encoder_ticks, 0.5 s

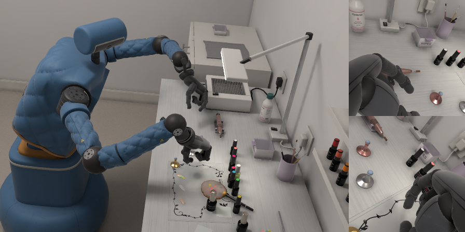R joints 97 65 -35 84 87 -88 -16, 681 -458 44, 2 1 -100, 88 48 2, 9, tips 17 29 108, 25 64 109, 6 44 75, -13 40 67. L joints 129 8 -82 84 77 -58 106, 677 -168 95, -13 -74 -66, -97 -3 23, 16, tips 17 -24 123, 26 -69 125, 6 -44 75, -13 -40 67. Torso joints 20. Camera 562 -1590 941, 2 85 -53, 100 3 9
3149,2793,1648,3000,3039,1050,1871,9,17,29,108,25,64,109,6,44,75,-13,40,67,3521,2134,1111,3002,2920,1385,3258,16,17,-24,123,26,-69,125,6,-44,75,-13,-40,67,20

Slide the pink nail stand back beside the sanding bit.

3207,2654,1612,2995,3065,1018,1823,8,18,29,108,25,64,109,6,44,75,-13,40,67,3522,2133,1111,3002,2920,1385,3259,17,16,-24,123,25,-69,125,6,-44,75,-13,-40,67,20
